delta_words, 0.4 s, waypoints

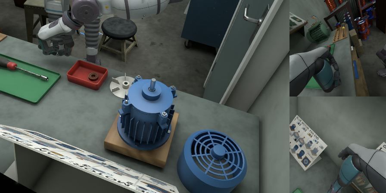R -383 257 433, 0 100 0, -4 0 -100, 119, tips 21 -14 152, 30 130 154, 6 130 155. L -254 590 708, 0 100 1, 100 0 9, 0, tips 24 -45 133, 28 -70 136, 9 -55 81. Base. Camera 621, 9 73 67, 99 -12 0

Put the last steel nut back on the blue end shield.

R right 0m500500500 L right 51 up 76 near 60 ccw 22t501497499i500503499m500500501 B500500500
